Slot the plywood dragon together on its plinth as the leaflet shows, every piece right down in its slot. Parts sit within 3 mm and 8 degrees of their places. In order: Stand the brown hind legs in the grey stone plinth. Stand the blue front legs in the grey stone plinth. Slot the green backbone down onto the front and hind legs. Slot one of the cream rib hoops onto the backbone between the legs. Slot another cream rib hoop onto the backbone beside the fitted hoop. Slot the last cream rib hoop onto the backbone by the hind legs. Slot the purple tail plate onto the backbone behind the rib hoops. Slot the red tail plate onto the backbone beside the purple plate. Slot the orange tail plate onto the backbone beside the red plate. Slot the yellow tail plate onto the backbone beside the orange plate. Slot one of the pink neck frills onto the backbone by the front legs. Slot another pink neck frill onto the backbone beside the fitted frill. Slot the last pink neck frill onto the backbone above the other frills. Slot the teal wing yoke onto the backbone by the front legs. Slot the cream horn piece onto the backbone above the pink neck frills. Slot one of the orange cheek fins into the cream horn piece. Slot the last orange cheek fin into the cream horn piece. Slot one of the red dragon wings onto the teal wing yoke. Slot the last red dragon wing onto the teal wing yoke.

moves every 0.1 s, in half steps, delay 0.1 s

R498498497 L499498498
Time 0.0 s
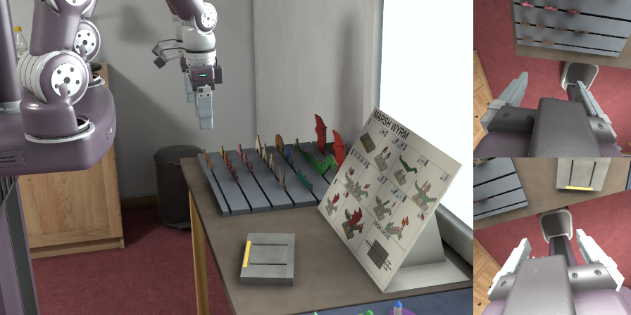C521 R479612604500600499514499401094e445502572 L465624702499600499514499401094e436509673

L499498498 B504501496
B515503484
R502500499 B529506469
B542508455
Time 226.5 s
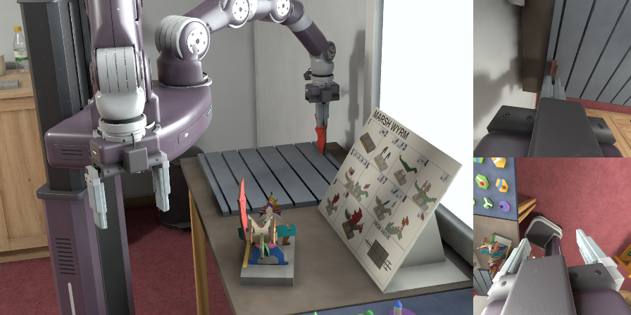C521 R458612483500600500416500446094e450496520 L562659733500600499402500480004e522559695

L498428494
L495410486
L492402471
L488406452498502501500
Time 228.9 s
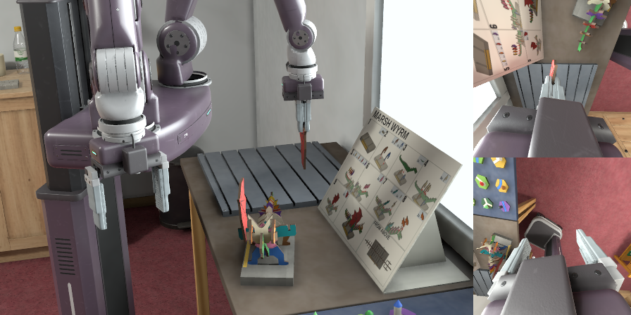C521 R458612482500600500416500446094e450496520 L537628628501600501400501498004e506508634

L473500391497506500500
L472500389496506501500
L471498392497506502500
L473498391497506502500
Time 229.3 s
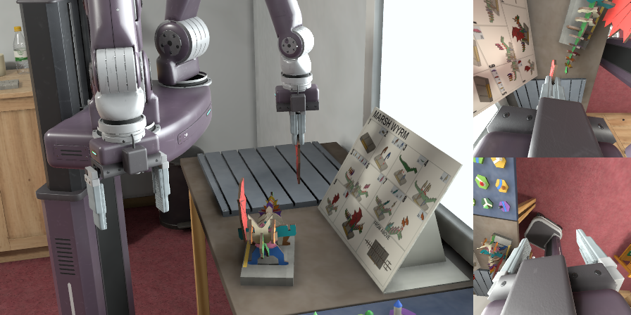C521 R458612482500600500416500446094e450496520 L532628605501600501400501502004e503509621

L472500389496506498500
L474502393495506496500
L475504397495506496500
L476508406495506496500
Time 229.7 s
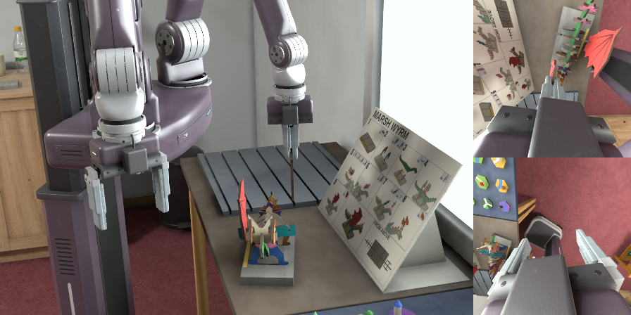C521 R458612482500600500416500446094e450496520 L526628582502600500400502506004e499511609

L482514427495504496500
L488516449495502496500
L494510475
hold
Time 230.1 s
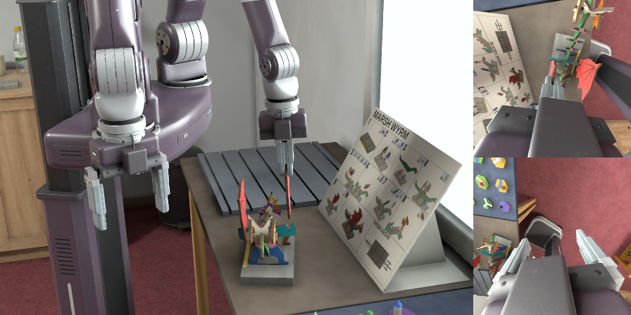C521 R458612482500600501416500446094e450496521 L523631566505600498401505509004e497515600

hold
hold
L500502500503500500500
L500506497
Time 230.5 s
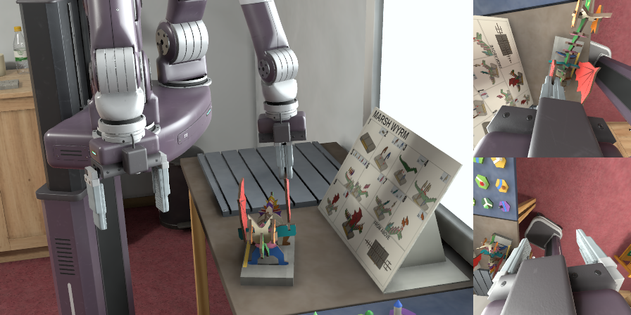C521 R458612482500600501416500446094e450496521 L523631565505600497401505509004e497516599

L500508497503500500500
L501506502
L500508503
L500512503
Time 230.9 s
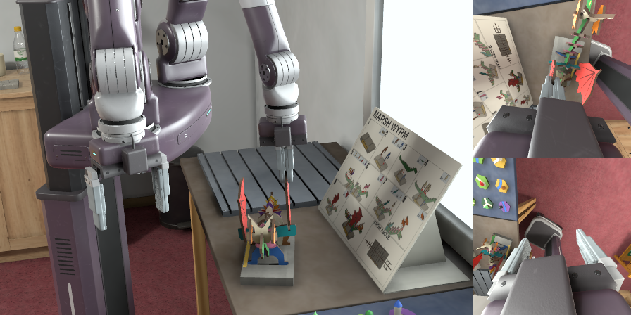C521 R458612482500600501416500446094e450496520 L523633565504600499401505509004e498518597

L500514503
L500516503
L501516502
L501516502
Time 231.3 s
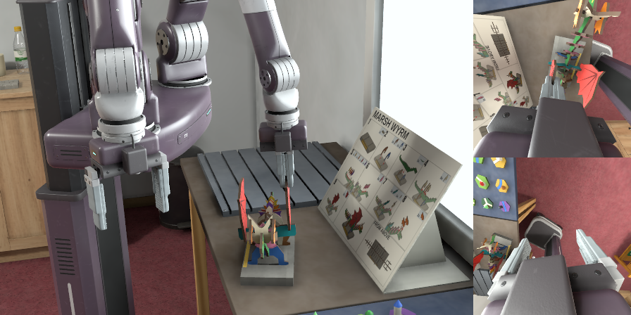C521 R458612482500600501416500446094e450496520 L523636565504600499401505509004e499520596

L500516503
L500514503
L498512501
L501510502
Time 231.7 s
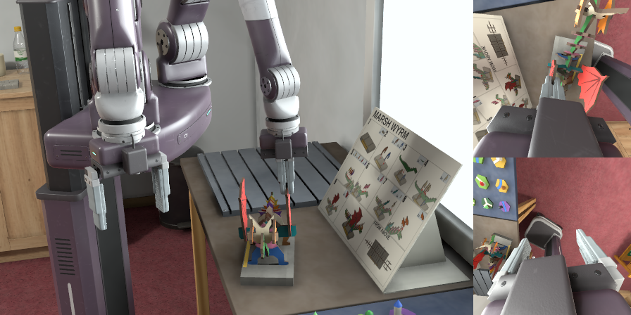C521 R458612482500600501416500446094e450496520 L523640565504600499401504509004e500522595

L505508504498500504500
L508506504497500510500
L505502504
hold
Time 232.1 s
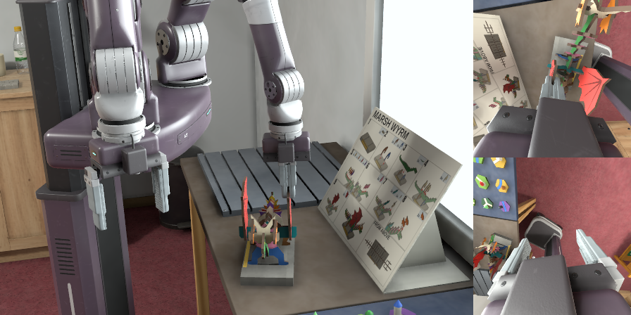C521 R458612482500600501416500446094e450496520 L524642565501600498400501509004e502524594

hold
hold
hold
L500498503498500501510
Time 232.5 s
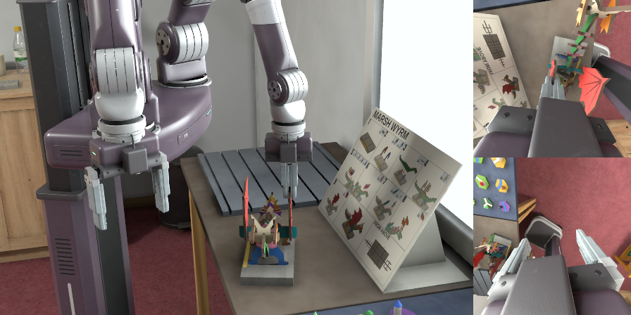C521 R458612482500600501416500446094e450496520 L524642565500600498400500509004e503524594

L500498503498500501509
hold
hold
L500496503
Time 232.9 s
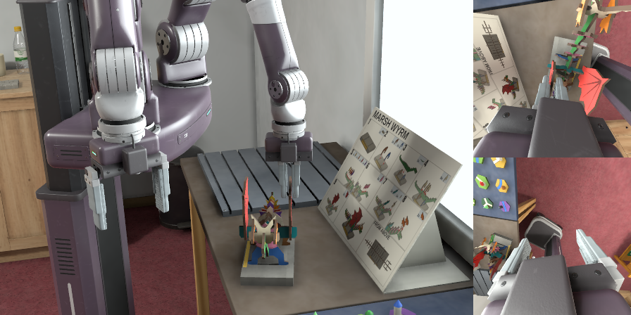C521 R458612482500600501416500446094e450496520 L524642565500600497400500509013e503524595

L500482503
L500462503
L498442504
L497428507
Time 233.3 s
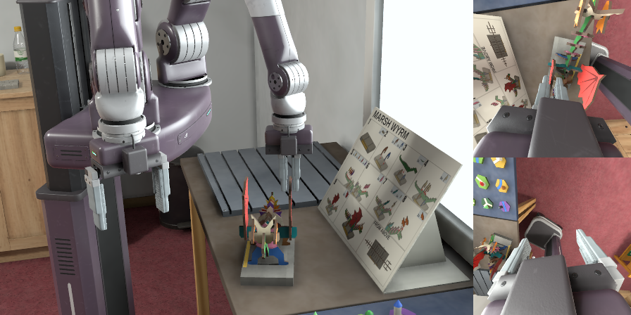C521 R458612482500600501416500446094e450496520 L524637565500600497400500509013e502521596

L491426514
L480436527503500500537
L467452543504500499500
L457468556
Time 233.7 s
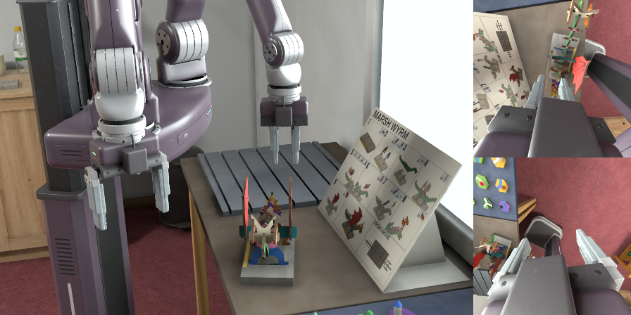C521 R458612482500600501416500446094e450496520 L522622569500600498400501509046e496511604

L458484555503500500500
L466492545
L480498527
L493500510
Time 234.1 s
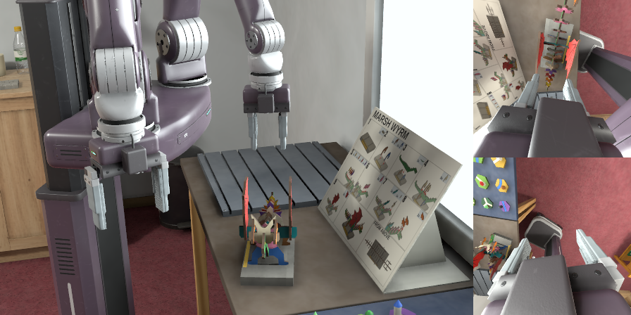C521 R458612482500600501416500446094e450496520 L514619579501600499400501509050e490505611

hold
L501498502501500502500
hold
hold
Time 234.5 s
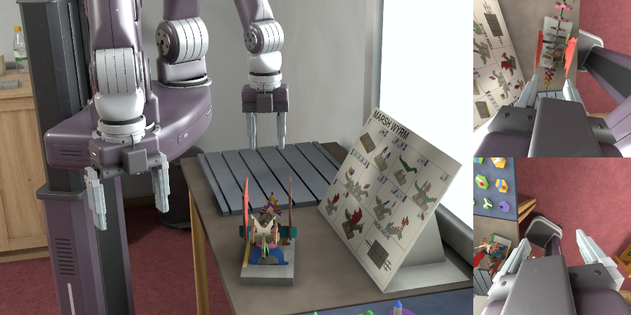C521 R458612482500600501416500446094e450496520 L514619579500600500400500509050e489505612

hold
hold
hold
hold
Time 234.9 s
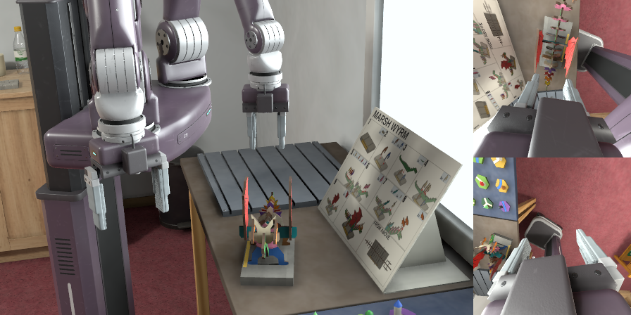C521 R458612482500600501416500446094e450496520 L514619579500600500400500509050e489505612

hold
hold
hold
hold
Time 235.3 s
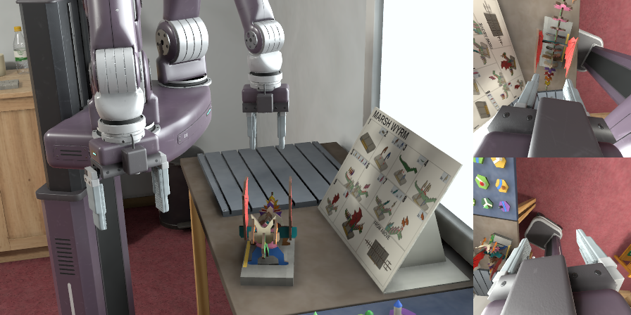C521 R458612482500600501416500446094e450496520 L514619579500600500400500509050e489505612

done
